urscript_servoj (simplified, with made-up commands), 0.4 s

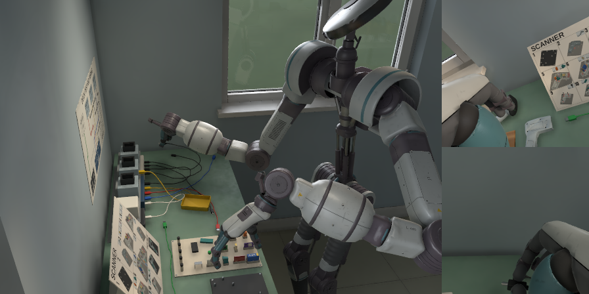R joints 20 13 38 91 -39 -90 92, 460 -777 868, 25 -28 -93, -67 -74 5, 0, tips 23 46 133, 28 72 136, 9 56 78. L joints 42 57 -38 123 41 -81 48, 604 273 1053, 0 0 -100, -100 0 0, 119, tips 21 14 152, 30 -130 154, 6 -130 154. Torso joints 569. Base. Camera 1069 1058 1911, -40 -78 -49, -89 46 1
right: servoj([0.3560, 0.2334, 0.6673, 1.5962, -0.6733, -1.5681, 1.6090])
right: rq_move(255)
right: set_thumb([0.023, 0.046, 0.133])
right: set_index([0.028, 0.072, 0.136])
right: set_middle([0.009, 0.056, 0.078])
left: servoj([0.7318, 0.9953, -0.6618, 2.1455, 0.7078, -1.4132, 0.8420])
left: rq_move(0)
left: set_thumb([0.021, 0.014, 0.152])
left: set_index([0.030, -0.130, 0.154])
left: set_middle([0.006, -0.130, 0.154])
set_torso([0.569])
set_base([0.000, 0.000, 0.0000])

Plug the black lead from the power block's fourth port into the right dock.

right: servoj([0.3861, 0.2889, 0.5917, 1.4625, -0.5582, -1.3828, 1.5181])
right: rq_move(254)
right: set_thumb([0.027, 0.062, 0.124])
right: set_index([0.030, 0.055, 0.125])
left: servoj([0.7319, 0.9963, -0.6607, 2.1476, 0.7084, -1.4133, 0.8429])
left: set_thumb([0.021, 0.013, 0.152])
set_base([0.000, 0.000, 0.0004])
